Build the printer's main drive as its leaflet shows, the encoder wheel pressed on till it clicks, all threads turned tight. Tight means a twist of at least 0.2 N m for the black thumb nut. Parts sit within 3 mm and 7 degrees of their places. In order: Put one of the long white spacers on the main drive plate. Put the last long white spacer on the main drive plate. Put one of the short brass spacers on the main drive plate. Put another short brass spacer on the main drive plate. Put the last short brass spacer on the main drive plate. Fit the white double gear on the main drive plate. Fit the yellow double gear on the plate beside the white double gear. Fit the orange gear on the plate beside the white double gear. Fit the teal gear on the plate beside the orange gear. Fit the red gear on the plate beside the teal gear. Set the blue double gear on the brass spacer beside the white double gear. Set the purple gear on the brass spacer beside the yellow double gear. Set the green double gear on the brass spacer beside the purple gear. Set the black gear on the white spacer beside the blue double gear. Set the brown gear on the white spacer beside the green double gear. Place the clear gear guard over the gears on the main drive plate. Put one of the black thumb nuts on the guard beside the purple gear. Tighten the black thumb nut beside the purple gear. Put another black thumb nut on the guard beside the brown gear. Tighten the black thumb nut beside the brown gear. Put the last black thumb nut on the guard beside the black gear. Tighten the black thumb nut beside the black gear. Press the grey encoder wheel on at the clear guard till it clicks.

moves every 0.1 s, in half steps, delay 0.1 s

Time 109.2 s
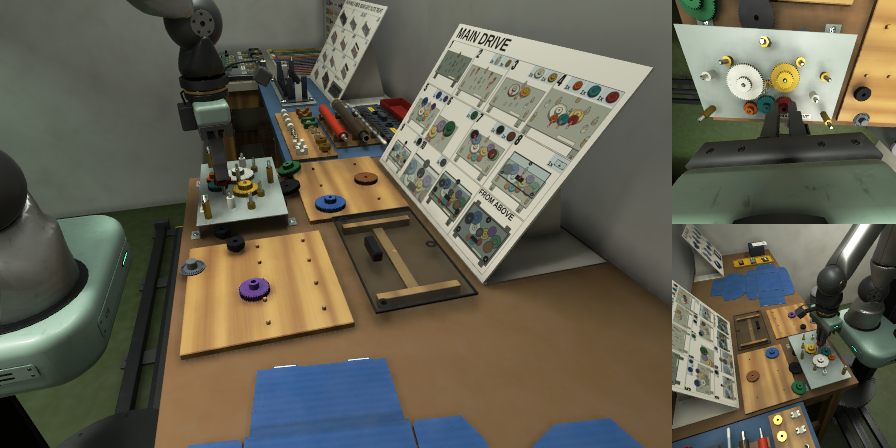C533 R452578406500600500537500407012e395462364

R500520500
R500520500
R500518500
R501512502
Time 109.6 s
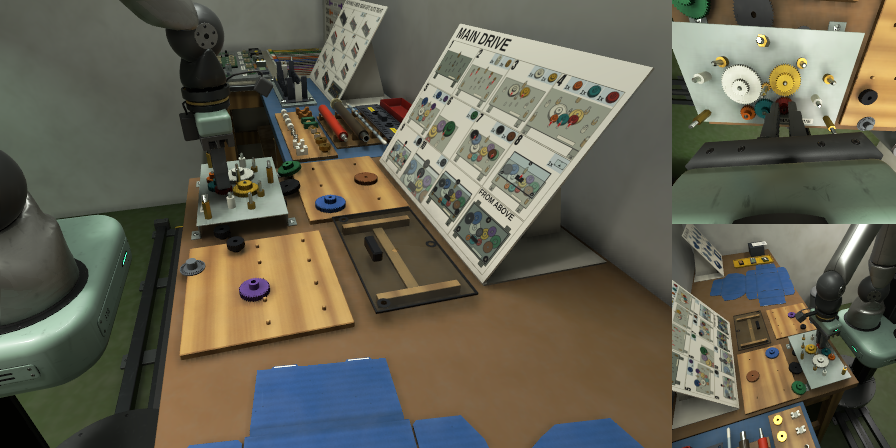C533 R452582405500600500537500407012e401463362

hold
hold
R501502502500500500505
hold
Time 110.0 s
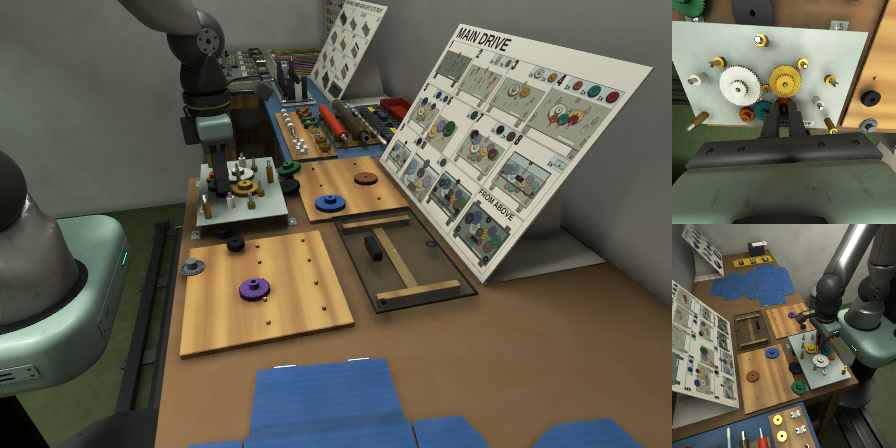C533 R452583406500600500537500407012e403463362

R500502500
hold
hold
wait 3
R501500497
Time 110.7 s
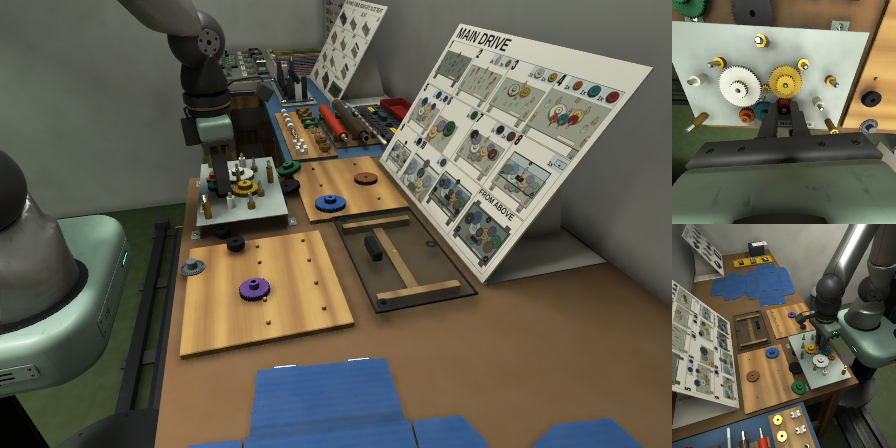C533 R452584406500600500537500407017e403463362

hold
hold
hold
R500484500
R503466501
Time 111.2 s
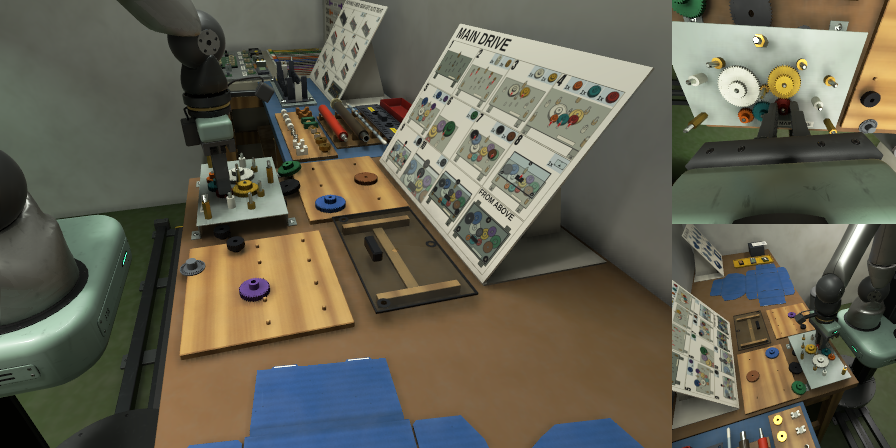C533 R453584405500600500537500407017e403463362

R507446501
R522436499500500500510
R550460499
R581496498
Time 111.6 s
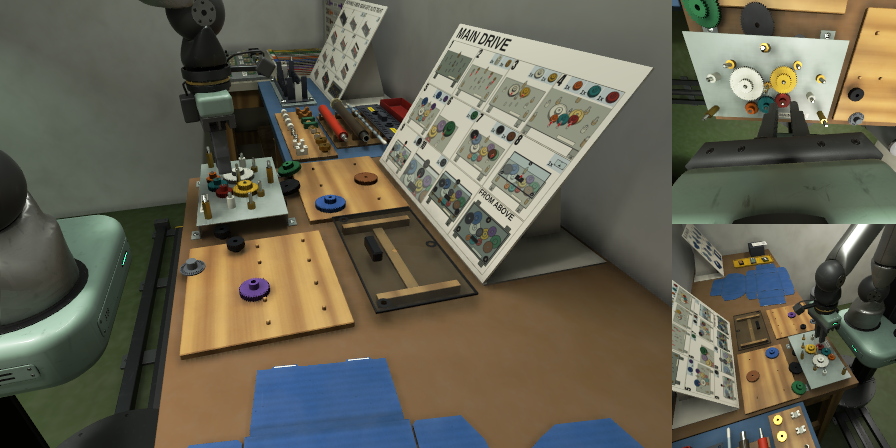C533 R455573405501600500537500407019e392462365

R596518497
R594522498e630524452
R595524500
R594524498
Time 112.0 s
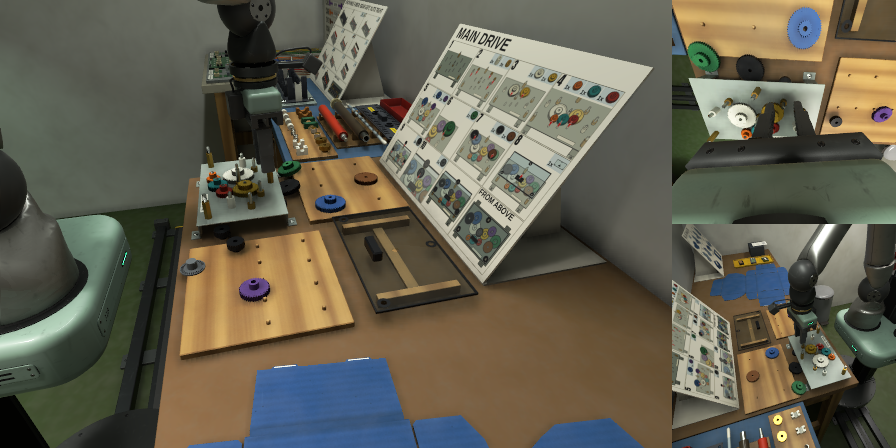C533 R474574405500600500537500407027e416465356

R586522500
R574520498500502500500
R553514500
R533508500
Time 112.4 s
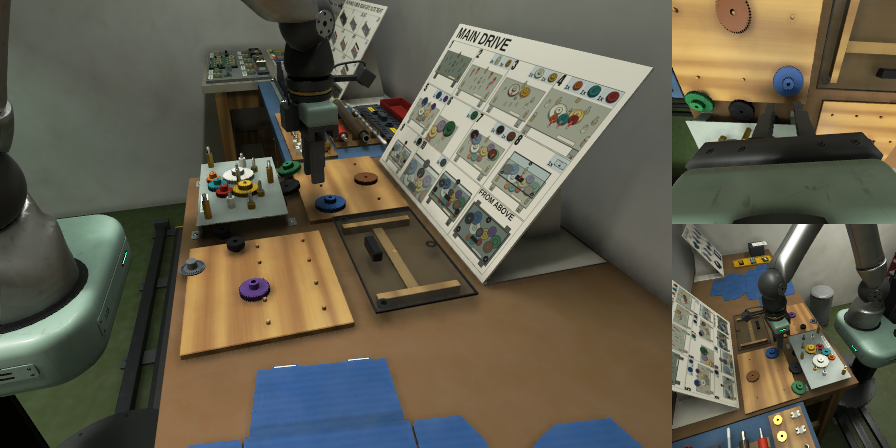C533 R491579405500600500537500407027e436473352

R515504500
R504502500
hold
hold
